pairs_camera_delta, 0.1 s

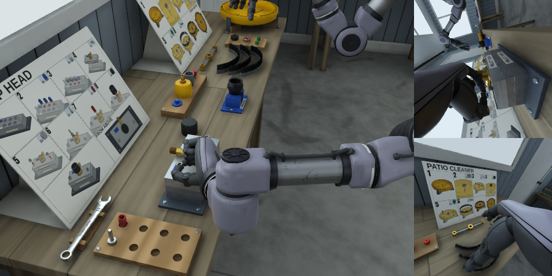R 113 -407 1239, -31 82 47, -40 -57 72, 96, tips 15 -12 123, 26 105 124, 5 106 125, -16 106 122, -40 102 103. L -60 54 817, -81 1 59, -43 67 -61, 2, tips 15 -33 109, 22 -56 109, 5 -44 65, -12 -42 58, -28 -40 52. Base. Camera 1474, 0 -81 -59

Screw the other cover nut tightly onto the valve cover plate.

R: position x=+0 y=+0 z=+0 rotation rx=-0.1 ry=+0.0 rz=+0.0 thumb thumb_x=+0 thumb_y=+0 thumb_z=+0 | L: position x=+1 y=+4 z=+3 rotation rx=+0.0 ry=+0.1 rz=+0.7 grip=-2 thumb thumb_x=+0 thumb_y=-2 thumb_z=-1 index index_x=+0 index_y=+3 index_z=-2 middle middle_x=+0 middle_y=+0 middle_z=+1 ring ring_x=+0 ring_y=+0 ring_z=+1 little little_x=+0 little_y=+1 little_z=+2 | base forward=+0 left=+0 turn_left=+0.0
